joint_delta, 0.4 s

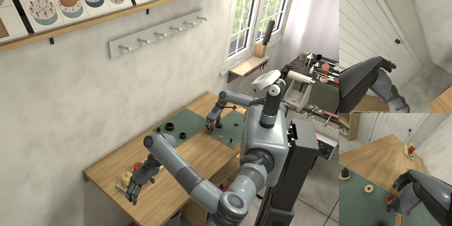R joints -41 49 31 114 94 -76 -70, 288 -485 938, 0 0 -100, 58 81 0, 47, tips 17 15 124, 26 78 125, 6 78 125, -13 40 67. L joints 76 96 -59 113 -108 97 -92, 507 339 1230, 0 -1 -100, -56 -83 1, 96, tips 17 13 122, 29 -106 123, 6 -107 125, -18 -107 121. Torso joints 773. Camera 237 1042 2169, 18 -78 -60, -97 -24 2

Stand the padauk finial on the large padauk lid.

R512493475480486514483483t500509500i499492500m500491500r500500500 L500501500501500500500500
